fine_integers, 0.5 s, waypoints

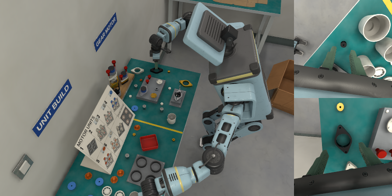R 520 -257 83, 0 -1 -100, -10 99 -1, 75. L 444 707 64, 0 -1 -100, 95 31 -1, 33. Base. Camera 364 1060 1395, 11 -60 -79, -99 -13 -4
52000,-25717,8275,1612,-31340,99,7472,44353,70694,6354,-18398,-25455,110,3289,0,0,0

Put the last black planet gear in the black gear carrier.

52021,-25646,8290,1575,-31312,53,7472,44443,70762,1558,-18403,-25453,107,3289,4,19,0
